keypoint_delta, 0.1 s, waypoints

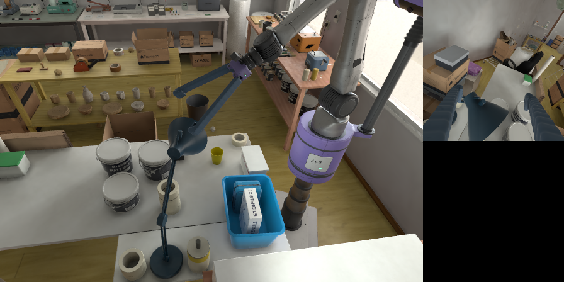R -97 644 900, -77 62 -16, -35 -20 91, 190. Camera 2113, 1 67 75, 100 -2 0

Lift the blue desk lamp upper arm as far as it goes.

R509506447493502506505498509
